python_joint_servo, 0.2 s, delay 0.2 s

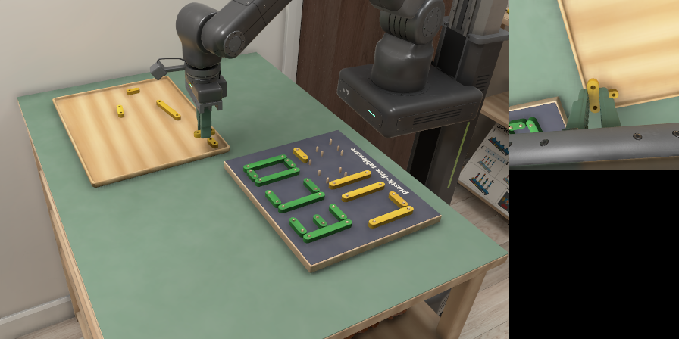R joints -18 51 68 0 60 21, 646 123 62, 0 0 -100, -4 -100 0, 13. Torso joints 470. Base. Camera 933 1029 654, -33 -74 -59, -92 39 3
arm.servo_j([-0.317, 0.896, 1.193, 0.000, 1.052, 0.359])
arm.gripper.move(0.013)
torso.move(0.470)
base.move(0.000, 0.000, 0.000)

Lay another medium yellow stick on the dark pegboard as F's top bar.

arm.servo_j([-0.513, 0.793, 1.376, -0.005, 0.973, 1.186])
arm.gripper.move(0.000)
